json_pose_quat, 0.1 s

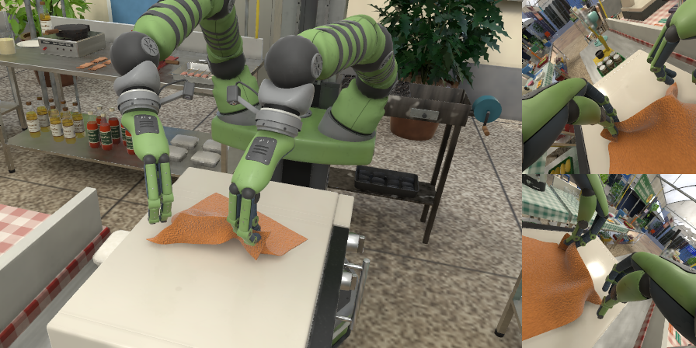R 864 -79 323, 14 4 -99, 83 54 13, 31, tips 15 18 147, 23 64 144, 6 64 144. L 873 83 327, -8 1 -100, -99 12 8, 0, tips 14 -31 146, 25 -45 145, 6 -46 145. Camera 1397 217 722, -85 -20 -48, -26 97 5
{"right": {"position": [0.864, -0.079, 0.323], "rotation": [0.051, 0.477, 0.876, 0.049], "gripper": 0.031, "thumb": [0.015, 0.018, 0.147], "index": [0.023, 0.064, 0.144], "middle": [0.006, 0.064, 0.144]}, "left": {"position": [0.873, 0.083, 0.327], "rotation": [0.025, 0.662, -0.748, -0.030], "gripper": 0.000, "thumb": [0.014, -0.031, 0.146], "index": [0.025, -0.045, 0.145], "middle": [0.006, -0.046, 0.145]}}

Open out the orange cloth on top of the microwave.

{"right": {"position": [0.840, -0.064, 0.337], "rotation": [-0.009, 0.523, 0.848, 0.087], "gripper": 0.030, "middle": [0.006, 0.063, 0.144]}, "left": {"thumb": [0.016, -0.044, 0.145], "index": [0.021, -0.034, 0.140], "middle": [0.006, -0.041, 0.142]}}
